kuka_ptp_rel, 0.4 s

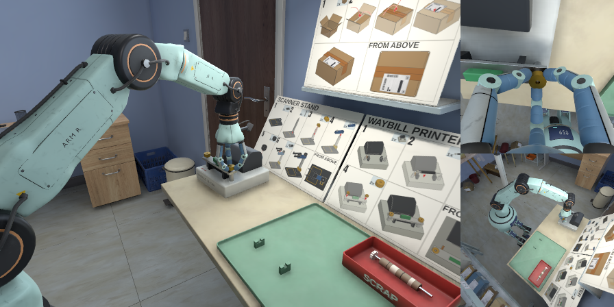R joints -13 37 66 -3 67 135, 579 137 104, -1 0 -100, -52 -85 1, 20, tips 0 -18 146, 15 10 146, -16 8 146. Torso joints 191. Base. Camera 32 -499 488, 60 70 -37, 75 -67 -5

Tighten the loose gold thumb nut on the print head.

PTP_REL {A1 -0.12, A2 0.32, A3 -0.61, A4 -0.38, A5 0.62, A6 8.75}
GRIP(27.2)
SET_thumb({thumb_x 0.0, thumb_y -13.4, thumb_z 4.4})
SET_index({index_x 16.2, index_y 6.8, index_z 6.3})
SET_middle({middle_x -15.4, middle_y 8.9, middle_z 7.4})
